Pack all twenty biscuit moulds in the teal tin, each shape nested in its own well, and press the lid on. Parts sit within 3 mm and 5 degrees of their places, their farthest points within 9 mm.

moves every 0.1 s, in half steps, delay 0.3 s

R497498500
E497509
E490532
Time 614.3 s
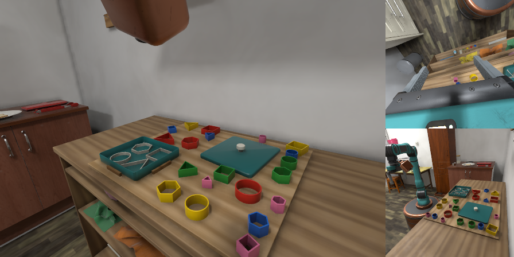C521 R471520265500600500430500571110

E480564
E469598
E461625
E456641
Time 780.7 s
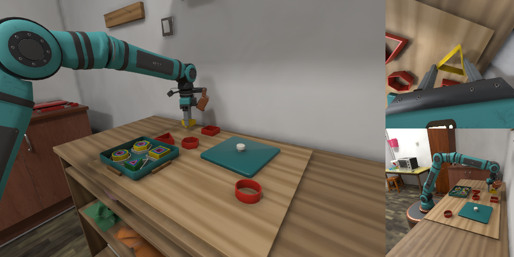C521 R492572466500600500515500599062

R440492368498480500500
R439496368500480500500
R439496369500480500500
R438496369498478500500
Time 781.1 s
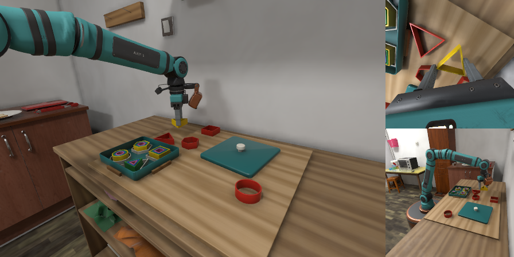C521 R482567446500600500502500600062

R440498369498478500500
R438498369498478502500
R438498368498480502500
R440498368500480500500
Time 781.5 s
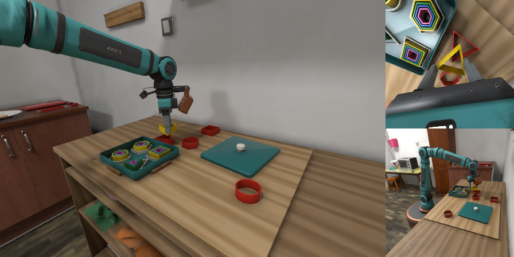C521 R473566425500600500491500600062

R439500370500480500500
R440502374500478500500
R445506384498480500500
R454510401498480499500
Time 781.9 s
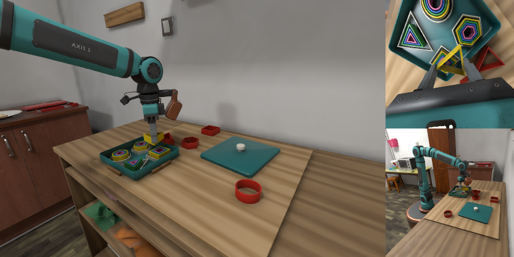C521 R463567403500600500479500598062

R466514427498484499500
R476514450
R487510472498494499500
R492506486
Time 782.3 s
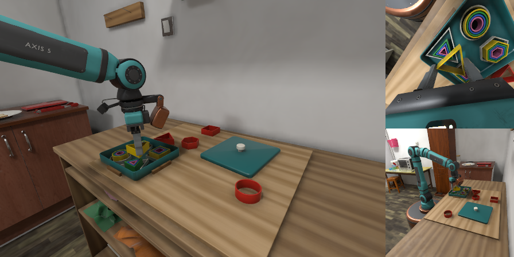C521 R454568385500600500467500595062

R498504495500498500500
R498502499
hold
hold
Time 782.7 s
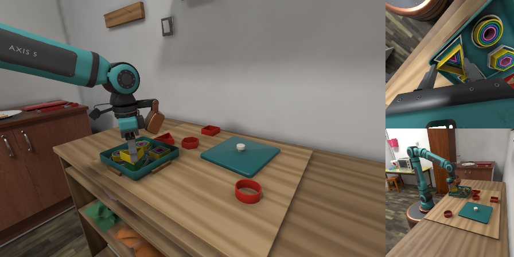C521 R452570380501600499464501593062

R498502499
R498508499
R498516499
R498520499
R498522499
